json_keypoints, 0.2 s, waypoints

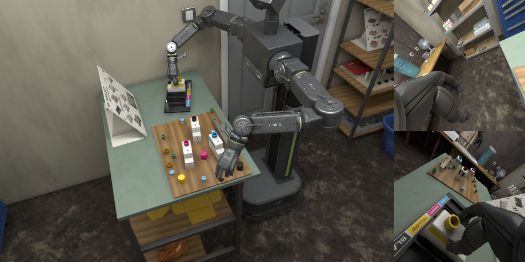R 444 -381 96, 0 -1 -100, 30 95 -1, 39, tips 13 10 105, 20 62 105, 5 62 105, -8 36 47, -18 35 42. L 468 484 234, 0 0 -100, -83 -56 0, 39, tips 13 -14 104, 20 -65 105, 5 -65 105, -8 -34 56, -18 -33 50. Base. Camera 719 1141 1127, -17 -71 -69, -95 30 -7
{"right": {"points": [444.7, -380.8, 215.5, 435.4, -409.7, 95.7, 453.1, -353.1, 95.3], "thumb": [12.7, 10.4, 104.6], "index": [19.5, 62.3, 105.2], "middle": [5.1, 62.2, 105.3], "ring": [-8.1, 36.1, 46.6], "little": [-18.5, 35.4, 42.3]}, "left": {"points": [468.6, 484.0, 353.6, 444.2, 467.6, 233.6, 492.8, 500.8, 233.5], "thumb": [12.8, -13.6, 104.4], "index": [19.6, -64.8, 105.4], "middle": [5.3, -65.4, 105.3], "ring": [-8.5, -33.8, 55.6], "little": [-17.6, -32.5, 50.3]}, "base": [0.0, 0.0, 0.000]}

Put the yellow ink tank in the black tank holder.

{"right": {"points": [444.6, -380.8, 218.9, 435.0, -410.8, 99.1, 453.3, -352.2, 98.7], "thumb": [12.7, 9.5, 104.6], "index": [19.5, 64.3, 105.2], "middle": [5.1, 64.1, 105.3], "ring": [-8.2, 36.3, 46.4], "little": [-18.1, 34.9, 42.8]}, "left": {"points": [468.6, 484.0, 353.8, 443.9, 467.4, 233.8, 492.8, 500.8, 233.8], "thumb": [12.9, -14.1, 104.5], "index": [19.6, -64.2, 105.5], "middle": [5.3, -65.5, 105.3], "ring": [-8.5, -33.8, 55.9], "little": [-17.3, -32.5, 50.4]}, "base": [-0.1, -0.1, 0.000]}
